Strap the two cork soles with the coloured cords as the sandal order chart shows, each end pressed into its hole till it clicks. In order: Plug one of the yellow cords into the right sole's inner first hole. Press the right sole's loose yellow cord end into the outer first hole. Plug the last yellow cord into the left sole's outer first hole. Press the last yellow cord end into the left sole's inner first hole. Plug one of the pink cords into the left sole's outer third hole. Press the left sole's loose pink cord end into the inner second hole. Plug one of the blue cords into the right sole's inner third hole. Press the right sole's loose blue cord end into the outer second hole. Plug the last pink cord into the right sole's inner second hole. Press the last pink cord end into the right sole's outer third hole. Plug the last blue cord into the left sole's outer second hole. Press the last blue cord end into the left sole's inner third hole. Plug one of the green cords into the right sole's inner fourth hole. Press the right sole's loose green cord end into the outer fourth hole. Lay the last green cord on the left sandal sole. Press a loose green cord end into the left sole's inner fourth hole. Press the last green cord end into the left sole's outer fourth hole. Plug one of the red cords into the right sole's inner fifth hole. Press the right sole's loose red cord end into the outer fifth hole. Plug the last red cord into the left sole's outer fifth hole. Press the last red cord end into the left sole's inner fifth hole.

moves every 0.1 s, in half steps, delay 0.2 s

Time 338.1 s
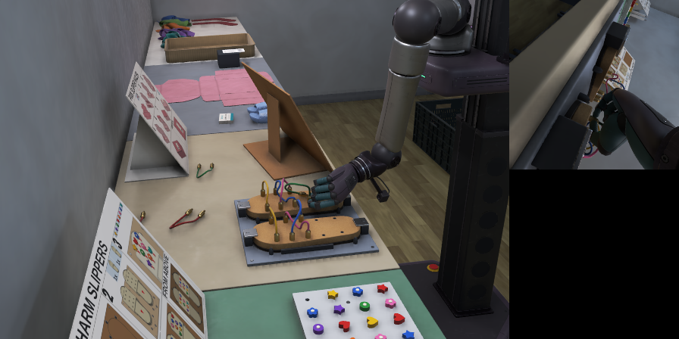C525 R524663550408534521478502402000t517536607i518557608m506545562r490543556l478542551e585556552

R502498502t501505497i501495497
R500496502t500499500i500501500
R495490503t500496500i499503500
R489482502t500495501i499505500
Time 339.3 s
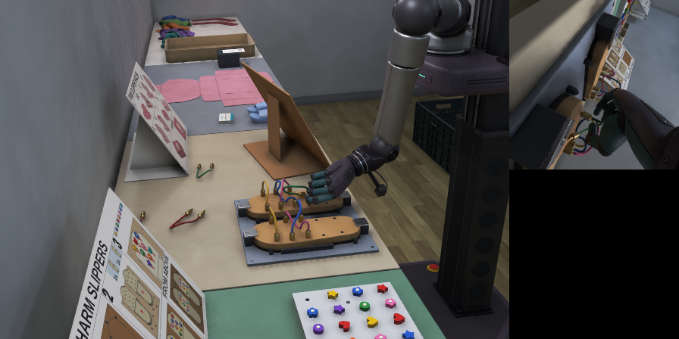C525 R523659550409534522478503402007t517531607i518563608m506543570r490540562l478540556e585551552

Ri501494500
Ri500495500
Rt499501500i500495500
Rt500503500i501495499
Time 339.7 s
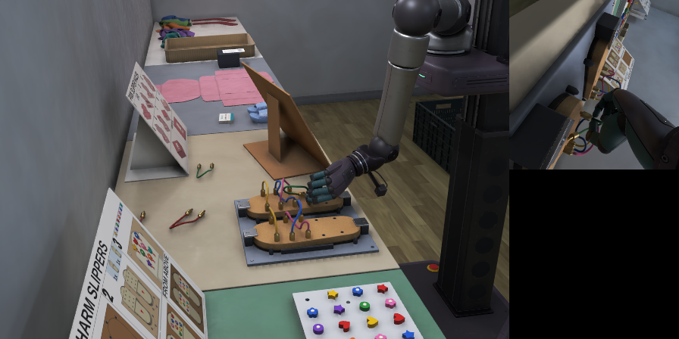C525 R523659550409534522478503403000t518536607i519557608m506543574r490540566l478539560e585551552

Ri501494498
Rt500505499
Rt500501499i500498499
Rt500507496i501493495m500500498r500500498l501500498
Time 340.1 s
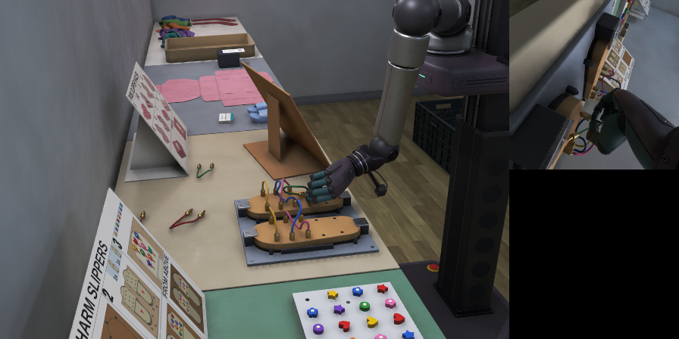C525 R523659550409534522478503403000t518537607i519553609m506543574r490540566l478539560e585551552

Rt501511494i502489493m500500497r500500497
Rm500500497l501501497
R502500500m500500497r500500497l501500497
R502504500m500500497r500500497
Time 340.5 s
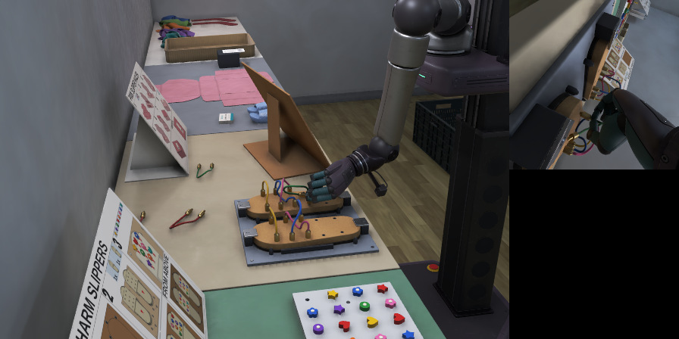C525 R523659550409534522478503403000t518537607i519552608m506543573r490540565l479539558e585551552

R502506500m500500497r500500497l500500498
R503506503t501511494i502489493m500500497r500500497l500500498
R505508505t501513492i502487491m500500497l500500498
R505510505t502515491i503486490m500500497r500501497l500501498
